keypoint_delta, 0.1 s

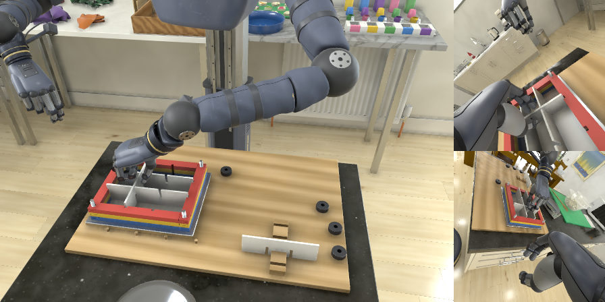R -443 490 775, 0 100 0, 68 -1 -73, 28, tips 14 25 124, 24 68 126, 7 68 125, -10 40 66, -22 39 59. L -211 559 611, -12 99 4, 98 13 -17, 12, tips 15 -33 124, 23 -60 125, 6 -60 125, -10 -41 64, -22 -39 59. Base. Camera 635, -1 62 78, 100 2 0

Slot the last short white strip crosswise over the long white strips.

R500500500497500503503500497t500499500i500500500m500500500r500500500l500500500 L504482499496500500504501498t500500500i500501500m500500500r500500501l500500500 B500500500
